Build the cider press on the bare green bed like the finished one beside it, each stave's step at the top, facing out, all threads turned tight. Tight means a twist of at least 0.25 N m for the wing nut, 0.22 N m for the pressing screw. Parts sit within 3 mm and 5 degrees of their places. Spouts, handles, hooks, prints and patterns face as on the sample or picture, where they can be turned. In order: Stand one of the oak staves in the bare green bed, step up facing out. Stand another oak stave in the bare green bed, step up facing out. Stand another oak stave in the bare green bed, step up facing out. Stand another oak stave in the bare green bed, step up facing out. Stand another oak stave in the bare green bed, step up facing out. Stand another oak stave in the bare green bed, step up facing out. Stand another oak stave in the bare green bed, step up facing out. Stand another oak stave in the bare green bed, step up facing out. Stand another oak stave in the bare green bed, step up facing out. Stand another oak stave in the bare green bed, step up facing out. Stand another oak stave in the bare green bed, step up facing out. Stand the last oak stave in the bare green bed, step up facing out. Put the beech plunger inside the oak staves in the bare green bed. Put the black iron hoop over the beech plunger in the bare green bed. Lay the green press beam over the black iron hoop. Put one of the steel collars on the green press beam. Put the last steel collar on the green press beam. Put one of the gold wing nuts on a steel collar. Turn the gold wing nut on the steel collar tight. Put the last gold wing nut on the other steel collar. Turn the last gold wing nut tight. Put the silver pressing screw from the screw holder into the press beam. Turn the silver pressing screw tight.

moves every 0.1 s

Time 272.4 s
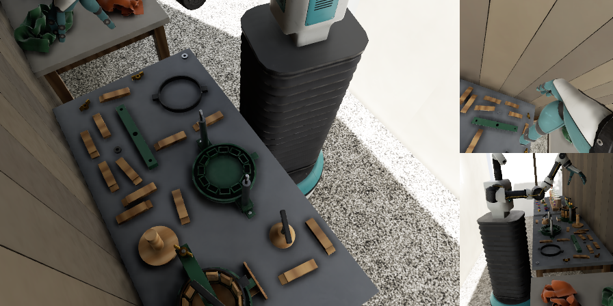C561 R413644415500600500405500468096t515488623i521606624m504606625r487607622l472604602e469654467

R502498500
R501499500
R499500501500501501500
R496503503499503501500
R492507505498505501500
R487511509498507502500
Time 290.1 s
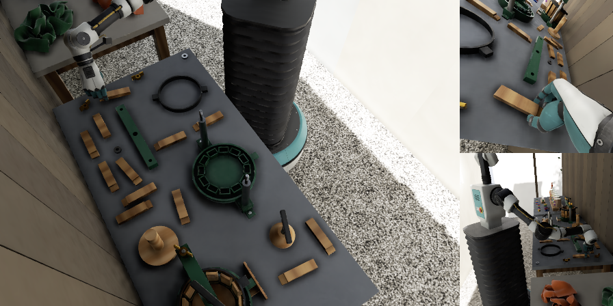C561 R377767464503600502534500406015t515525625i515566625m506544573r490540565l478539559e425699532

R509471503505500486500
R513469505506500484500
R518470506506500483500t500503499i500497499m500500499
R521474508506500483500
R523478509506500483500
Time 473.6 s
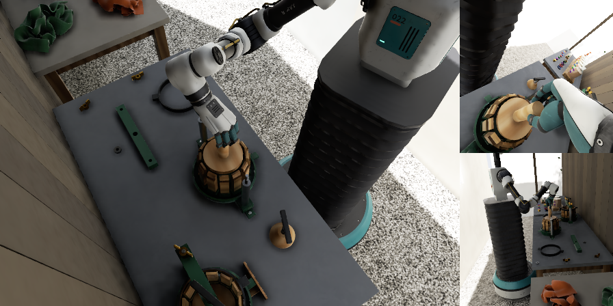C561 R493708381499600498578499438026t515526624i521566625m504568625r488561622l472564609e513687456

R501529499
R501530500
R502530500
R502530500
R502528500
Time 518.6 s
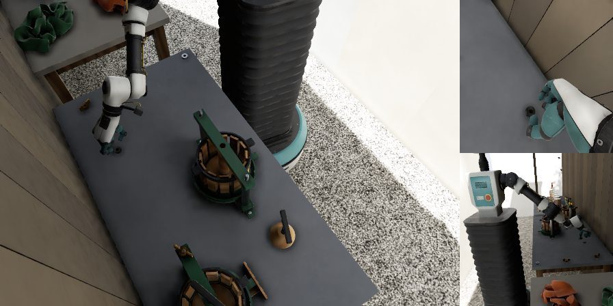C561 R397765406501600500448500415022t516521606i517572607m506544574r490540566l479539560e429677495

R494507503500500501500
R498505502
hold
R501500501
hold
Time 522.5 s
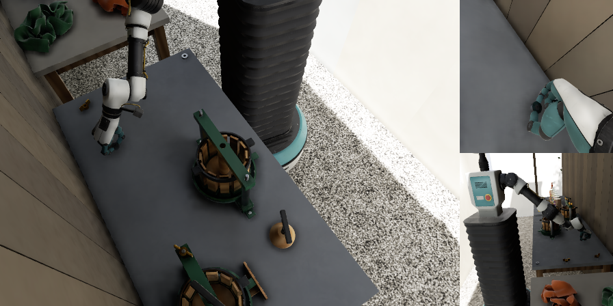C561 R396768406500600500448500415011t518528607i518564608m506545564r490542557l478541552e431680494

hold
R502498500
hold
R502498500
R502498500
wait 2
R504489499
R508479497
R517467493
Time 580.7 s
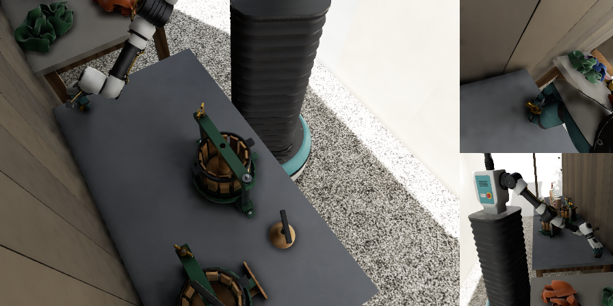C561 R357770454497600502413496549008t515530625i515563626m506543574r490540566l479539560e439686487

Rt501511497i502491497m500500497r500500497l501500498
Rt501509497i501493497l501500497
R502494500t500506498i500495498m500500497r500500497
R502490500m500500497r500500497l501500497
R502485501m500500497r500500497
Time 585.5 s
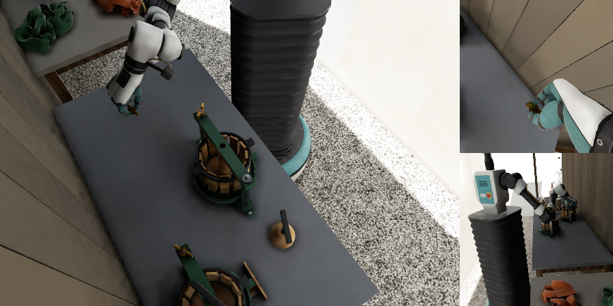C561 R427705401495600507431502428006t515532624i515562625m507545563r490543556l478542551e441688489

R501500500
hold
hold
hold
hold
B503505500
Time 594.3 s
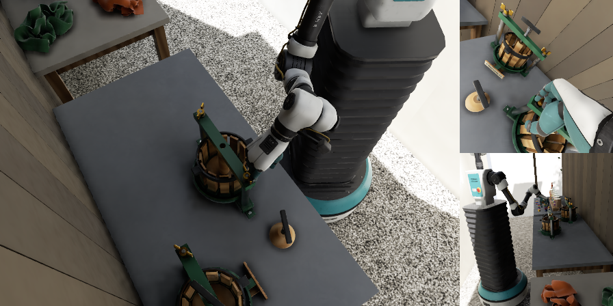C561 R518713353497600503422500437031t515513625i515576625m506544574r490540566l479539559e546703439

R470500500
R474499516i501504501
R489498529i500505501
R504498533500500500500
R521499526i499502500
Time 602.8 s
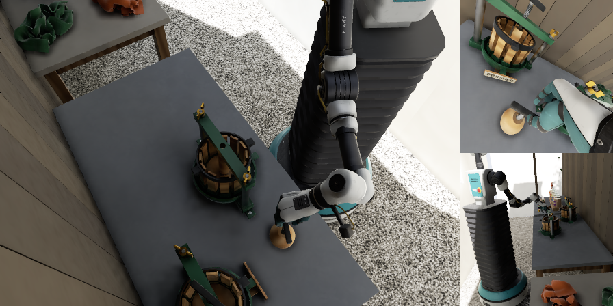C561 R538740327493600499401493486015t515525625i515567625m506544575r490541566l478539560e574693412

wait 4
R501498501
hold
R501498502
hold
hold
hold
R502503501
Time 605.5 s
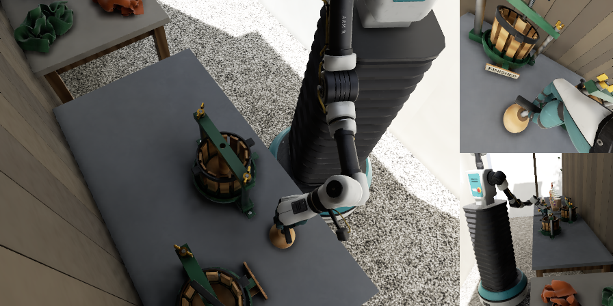C561 R538748328493600499401493486005t515533625i516561626m506544575r490541566l478539560e574693412

Rt503528488i505473488m500500497
R501494501m500500497r499500497
R501489501m500500497r499500497l500500498
R501483501m500500497l500500498
R501480501m500500497r500500497l501501498
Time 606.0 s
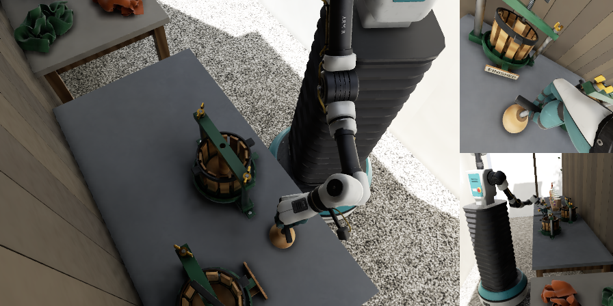C561 R538746328493600499401493486002t515535624i516559625m506544570r490540562l479539556e574693412

R501475501m500500497r500501497l501501498
R501472501
R501472501m500500497r500501497l500500498
R501478501
R501486501500501500500m500500497r500501498l500500498
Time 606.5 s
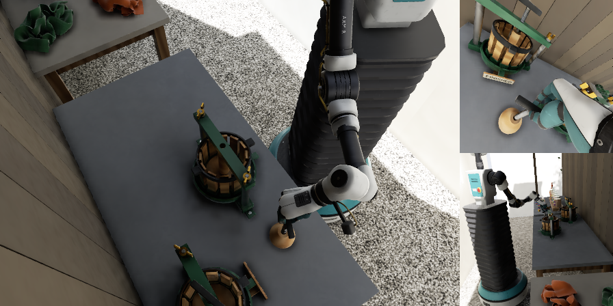C561 R538735328493600499401493486002t515535624i516560625m507544566r490541558l479540553e575693412

hold
hold
Rm500501499r500501499l500501499
hold
R501493501
R501484501500499500500
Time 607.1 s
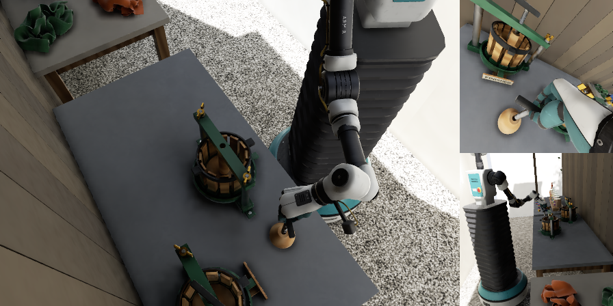C561 R538733328493600499401493487002t515535624i516560625m507545563r490543556l478541551e575693412

R500469502499497500500
R498455504499495499500
R496445508500491498500
R494441511500486498500
R493442513500482497500
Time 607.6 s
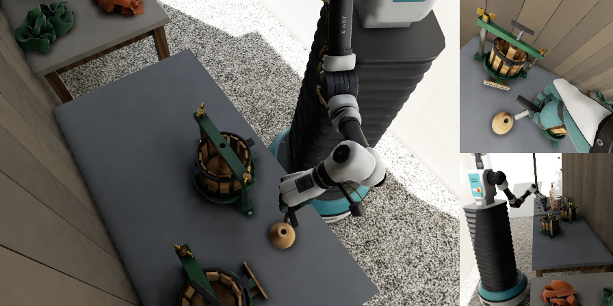C561 R537716329495600498402495478002t515535624i516560625m507545563r490543556l478541551e573693412

R492448515500480497500
R492454515501479497500
R491460515501480497500
R492465513501483497500
R494471510501488498500
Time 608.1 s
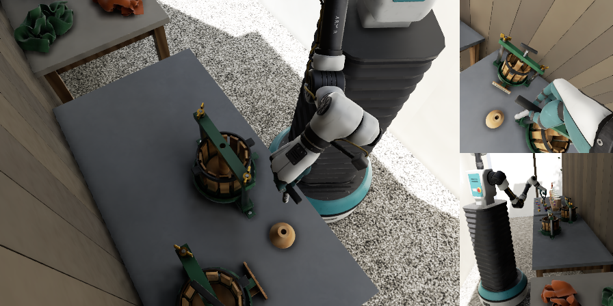C561 R532692336501600498416500446002t515535624i516560625m507545563r490543556l478541551e563693412

R498479507501493499500
hold
R501495502
hold
hold
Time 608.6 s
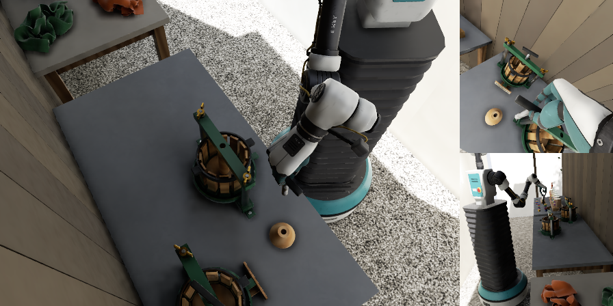C561 R531687338502600499420501441002t515535624i516560625m507545563r490543556l478541551e561692411

hold
B495497500
B486492501
B475486502
B467481502
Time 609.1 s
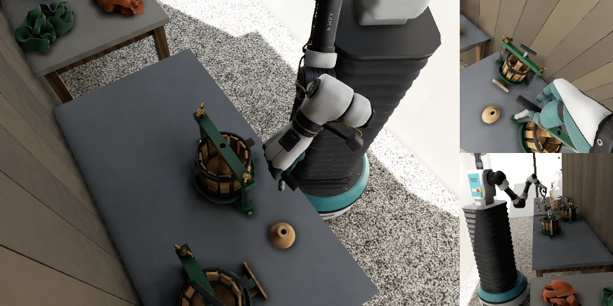C561 R528688343502600500420501441002t515535624i516560625m507545563r490543556l478541551e557692416

B460477502
R500497503499500500500 B457476502
R501498500 B458476503
B462478503
B468481502
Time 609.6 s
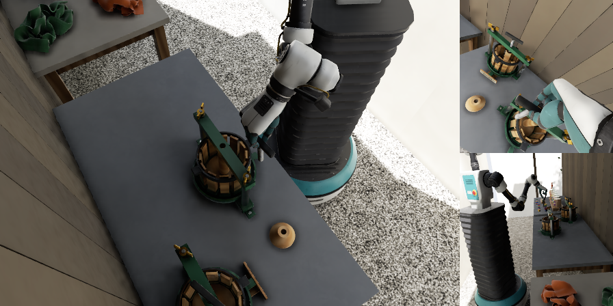C561 R517687363502600498420501440002t515535624i516560625m507545563r490543556l478541551e546692436

B475486501
B485491501
hold
hold
hold
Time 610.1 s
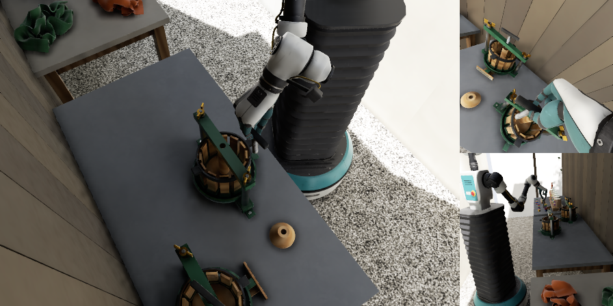C561 R513687369502600499420501440002t515535624i516560625m507545563r490543556l478541551e542692442

hold
hold
hold
hold
hold
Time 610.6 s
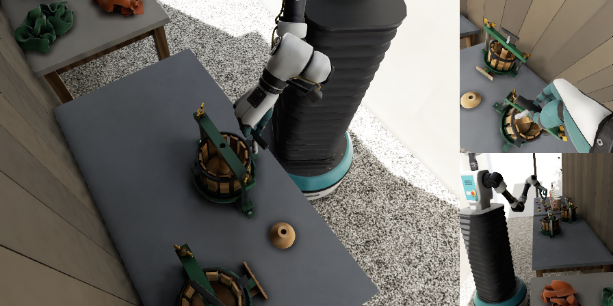C561 R513687369502600499420501440002t515535624i516560625m507545563r490543556l478541551e542692442

hold
R496497504500499501500
R488496508500497501500
R476496515499494502500
R467496520498490503500
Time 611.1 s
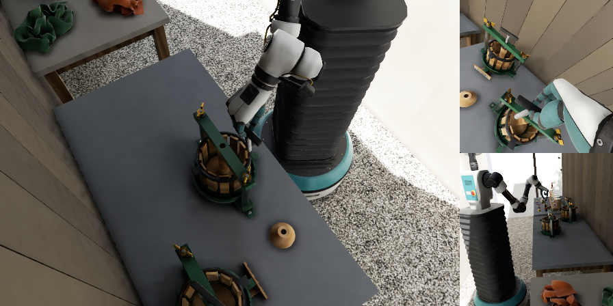C561 R509687371501600499423500437002t515535624i516560625m507545563r490543556l478541551e535693445

R462497523498486505500
R464500522498485506500
R473506517498488504500
R483511512499492502500
R493512506499496501500
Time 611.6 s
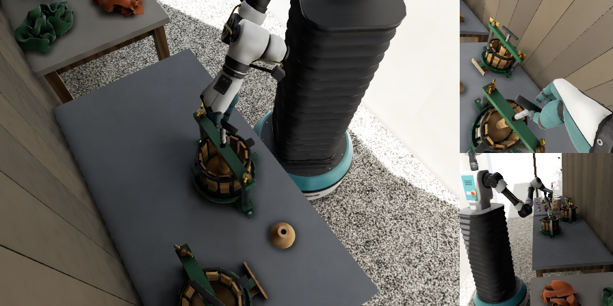C561 R492691380495600495438493422002t515535624i516560625m507545563r490543556l478541551e507692464

R499510502
R502507500
R502504500
hold
hold
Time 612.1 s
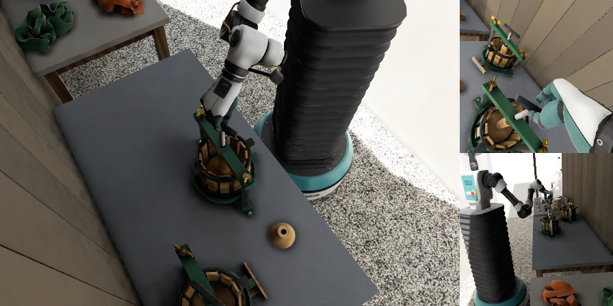C561 R492694380494600495438492422002t515535624i516560625m507545563r490543556l478541551e505693468

hold
R501500500
R502502500
R502503500
R502502501
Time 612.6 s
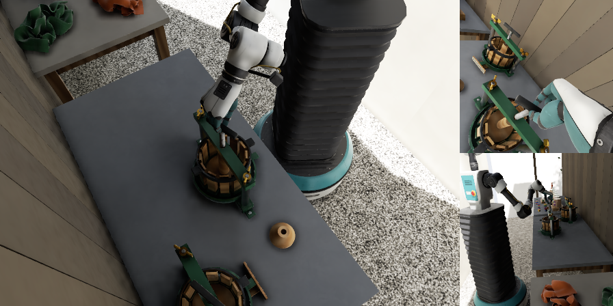C561 R492695380494600495438492422002t515535624i516560625m507545563r490543556l478541551e506693469

R501502501
R501503501
R501503500
R502503500
hold
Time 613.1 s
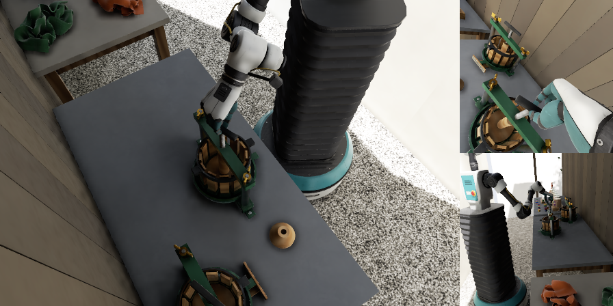C561 R492698380495600495438492422002t515535624i516560625m507545563r490543556l478541551e506694470

hold
hold
R501501501500501501500t503524490i505476489
R501505501t503521492i504478491
R502507501500502500500t503519493i504480492
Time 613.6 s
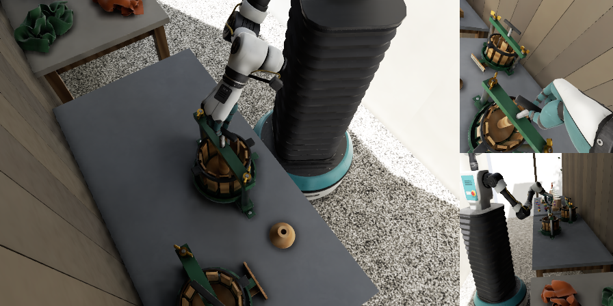C561 R492700380494600495437492423003t515535624i516560625m507545563r490543556l478541551e507695470

R502506500t502518494i503482493
R502505500500501500500t502516494
R501505500t501512496i501487495
Rt501505499i502496499
Rt500499500i501501500
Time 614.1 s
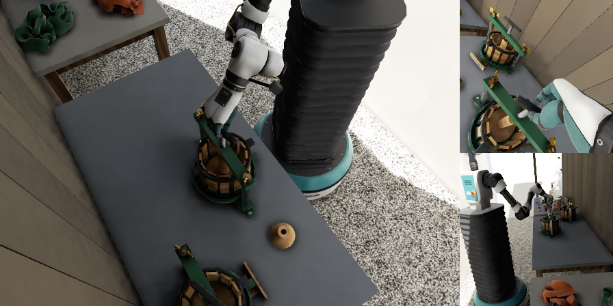C561 R492702380494600495436492423004t515533624i517560625m507545563r490543556l478541551e509696471

Rt500498500i501503500
Rt500496500i500505500
Rt500482500i500518500m500499505r500500503l500500503
Rt500471499i499527500m500499506r500499504l500499503
Rt500472500i499526500m500500506r500498507l501498506
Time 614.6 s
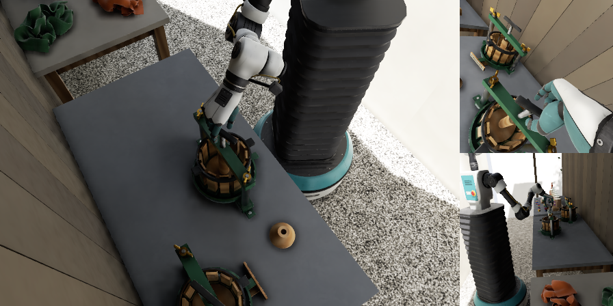C561 R492703380494600495436492423029t515517625i516578626m507544567r490542558l478541553e509696471

Rt500483500m500500506r500499504l500499503
Ri499506500m500499505r499501503
Rr500500502l500500502
Rr500500502
hold
R503498503501500500500m499500501r500499501l501500501
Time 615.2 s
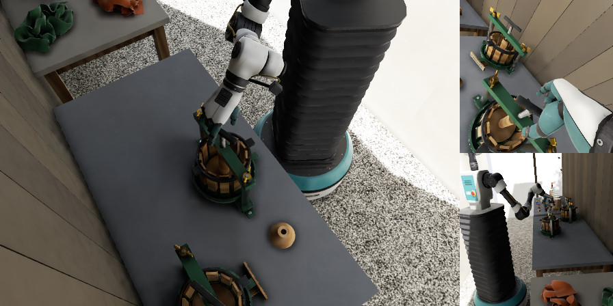C561 R492703380494600495436492423053t515500625i515593626m507543574r490541564l478540558e509696471

R505498505501500499500r500499501l501500501
R506498506502500498500r500499501
R506498507503500498500l500499501
R503498509503500498500r500500501
R501498512503500498500
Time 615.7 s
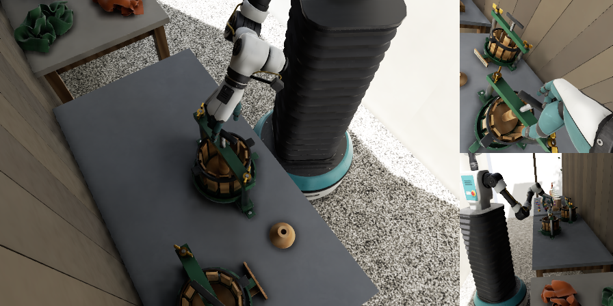C561 R494702384497600499436497423053t515500625i515593626m506543574r490540566l479539559e508696472

R498498515502500498500
R499498517502500498500
R500499519
R505499520
R513499519
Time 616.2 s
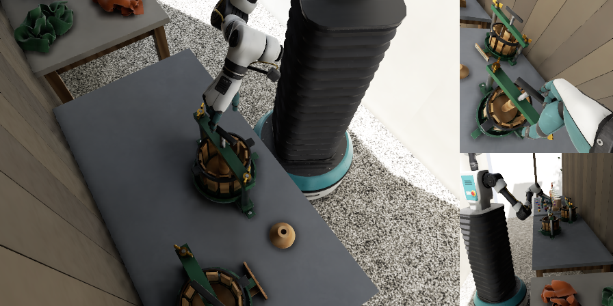C561 R494702392499600501436500423055t515500625i515597625m506543574r490540566l479539560e498691481

R521499517
R529499506i500495501
R533500493
R528500477i501495501
R515500467i502496500
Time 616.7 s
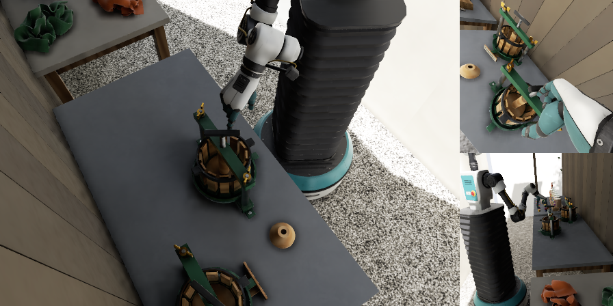C561 R506703391499600501436500424052t515500625i514591626m506543574r490540566l479539560e518701475

R494500466
R478500474
R467500491i501504500
R467499507i500506500
R476499524i499506500
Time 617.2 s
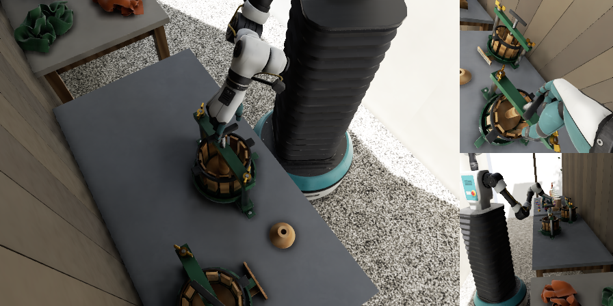C561 R494703384499600501436501423052t515500625i517592626m506543574r490540566l479539560e509696471

R491498534i498505499
R511499534i498502499
R526499525
R535499508i499497500
R536499491i500495501
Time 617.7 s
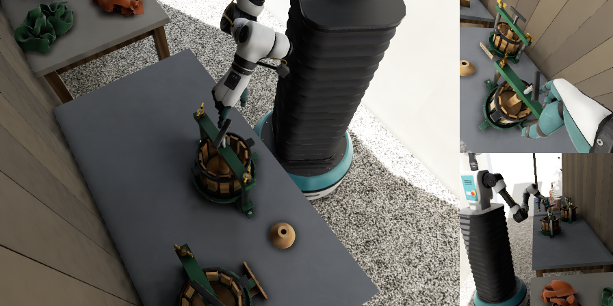C561 R501704395499600501436500423055t515500625i513598624m506543574r490540566l479539560e506696482

R526500475i501494501
R512500466i502495501
R491500467i502498501
R476500475
R467500493i501503500
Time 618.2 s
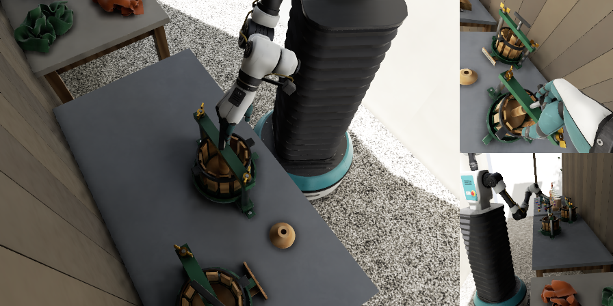C561 R501704382499600502436501423051t515500625i516588626m506543574r490540566l479539560e518700468

R468500510i500506500
R479499526i499506499
R494498534i499505499
R514498533i498501499
R527499524
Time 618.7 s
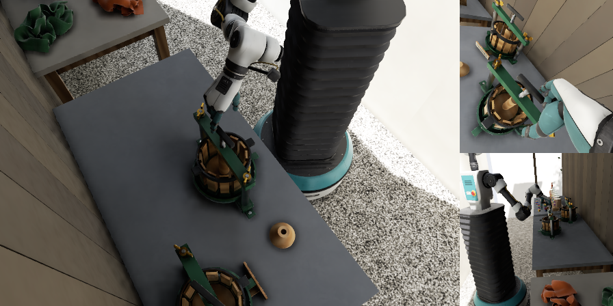C561 R495705394499600501436500423056t515500625i515599624m506543574r490540566l479539560e498691483

R535500506i499496501
R534499489i500494501
R524500473i501494501
R510500465i502495501
R490500467
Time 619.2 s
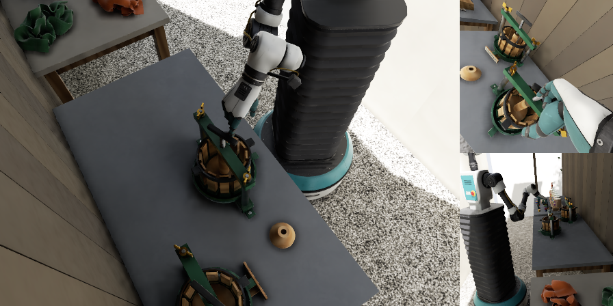C561 R506705386499600501436500423051t515500625i514590626m506543574r490540566l479539560e522702472

R475500477i502502500
R466500496i501504500
R467500512i500506499
R480499528i499506499
R496498535i499504499
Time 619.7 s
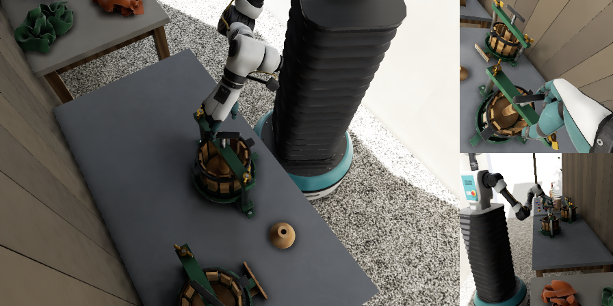C561 R493706386499600501436500423054t515500625i517594625m506543574r490540566l479539560e503694477

R516498532
R529499522i498499500
R536500504i499496501
R534500487i500495501
R523500472i501494502
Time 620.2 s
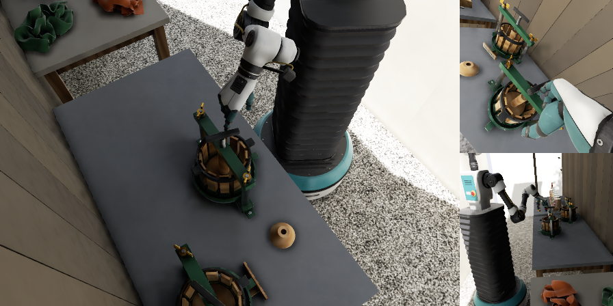C561 R505706393499600501436500424054t515500625i513594625m506543574r490540566l479539560e515701479

R507500465i502496501
R487500468i502499500
R473500478
R469499495i501505500
R473499509i500506499
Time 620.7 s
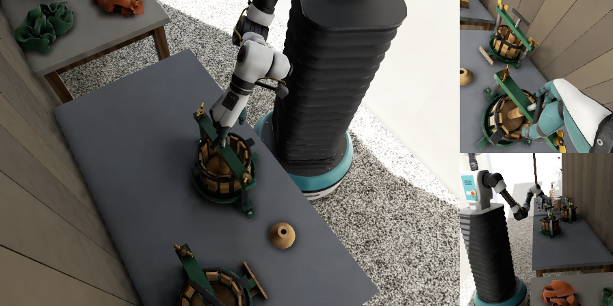C561 R497706382499600502436501423052t515500625i517590626m506543574r490540566l479539560e514698470

R483499519i499505499
R492498521i498504499
R499498520
R502498516
R504499512
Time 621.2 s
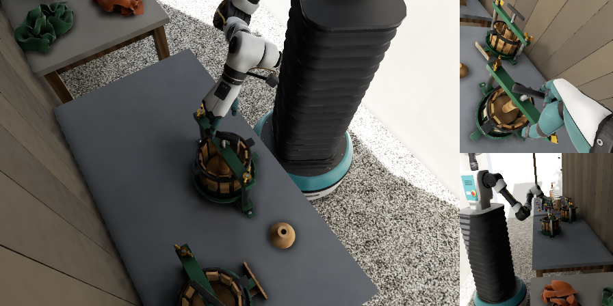C561 R493706390499600501436500423057t515500625i517602624m506543574r490540566l479539560e500692481

R505499510i497493501
R505498510i497489502
R505498509i497486502
Ri497482503
Ri496479503
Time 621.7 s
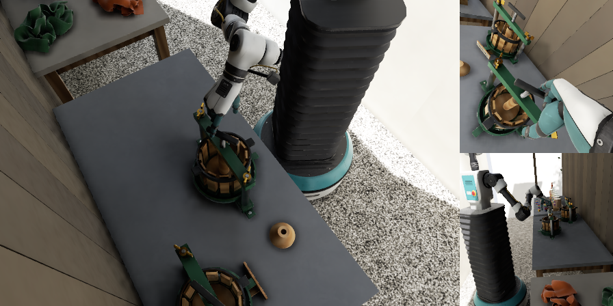C561 R494707392499600501437500423059t515500625i517606623m506543574r490540566l479539560e498692484

Ri497477503
Ri497475503
Ri498473503
Ri498471503
Ri498470503
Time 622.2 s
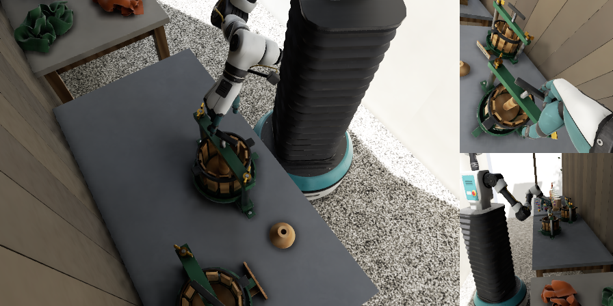C561 R494706392499600501437500423057t515500625i515601624m506543574r490540566l479539560e498692484

Ri499470502
Ri500470502
Ri500469501
R503499503i500468501
R500499498i500467501
R499496495i501467500
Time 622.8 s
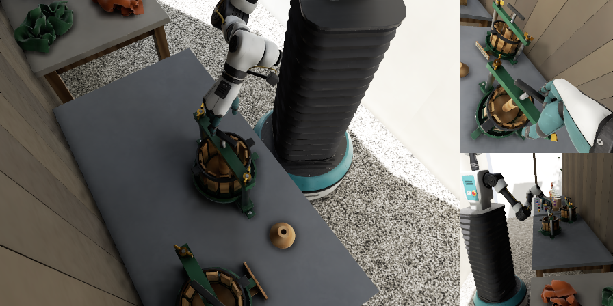C561 R493706390499600501436500423053t515500625i513593626m506543574r490540566l479539560e499692483

R500492494
R502484496
R503474499t500498500i502479499
R504466501t500488498i501493502
R503464502i500513502
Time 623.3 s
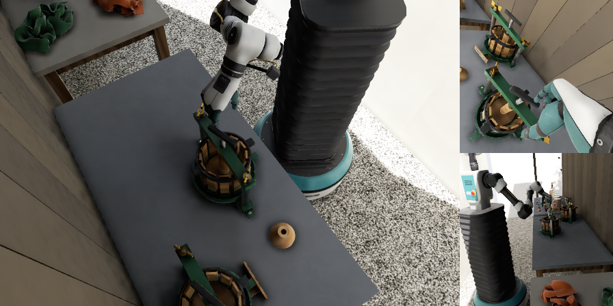C561 R493697389499600501436500423051t515494624i515576627m506543574r490540566l479539560e498690477

R501469499i500529499
R500477499i501524496
R500486499i501515496
R501490499
R502494500
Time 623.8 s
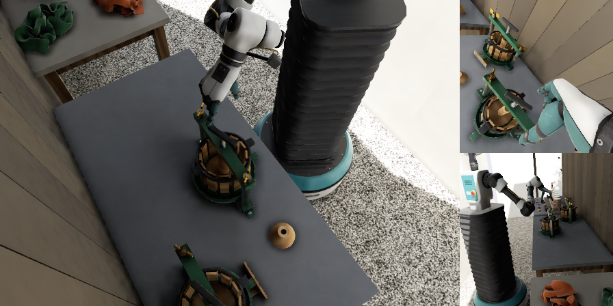C561 R492689389499600501436500423069t515488623i515601625m506543574r490540566l479539560e494685473

R503496500
Ri500504498
hold
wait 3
R502499499
hold
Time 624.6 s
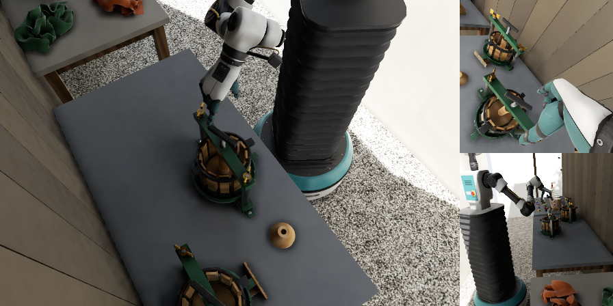C561 R493688389499600501436500423069t515488623i515601625m506543574r490540566l479539560e494685472

hold
hold
hold
hold
hold
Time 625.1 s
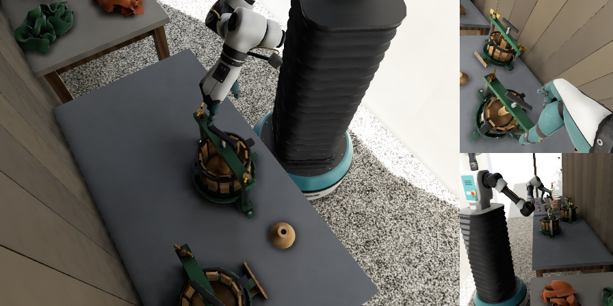C561 R493688389499600501436500423069t515488623i515601625m506543574r490540566l479539560e495686472

hold
hold
hold
